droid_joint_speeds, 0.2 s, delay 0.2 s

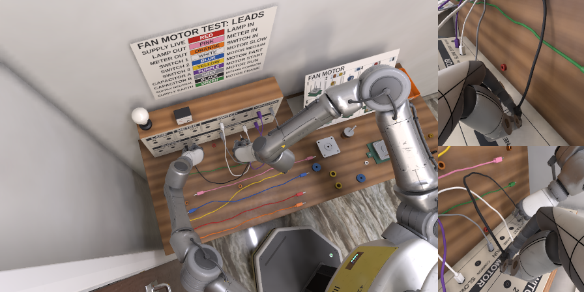R joints 117 47 -121 110 -125 47 -154, 647 -161 195, 51 -57 -64, 50 80 -32, 0, tips 17 41 135, 17 64 137, 7 49 68, -12 47 60. L joints 84 24 -116 46 -3 29 20, 836 -22 65, 75 -21 -63, 50 80 33, 0, tips 17 -40 133, 18 -62 135, 7 -48 68, -11 -47 60. Torso joints 754. Base. Camera 480 174 1187, 22 -25 -94, -77 -64 -1

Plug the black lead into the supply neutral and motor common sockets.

[-0.01, 0.00, 0.00, -0.02, 0.00, -0.01, -0.01, 1.00, 0.000, 0.000, 0.000, 0.000, 0.000, 0.000, 0.000, 0.000, 0.000, 0.000, 0.000, 0.000, -0.04, -0.16, -0.05, -0.34, 0.07, 0.18, -0.01, 1.00, 0.000, 0.000, 0.005, 0.000, 0.000, 0.000, 0.000, 0.000, 0.000, 0.000, 0.000, 0.000, 0.000, 0.000, 0.000, 0.00]
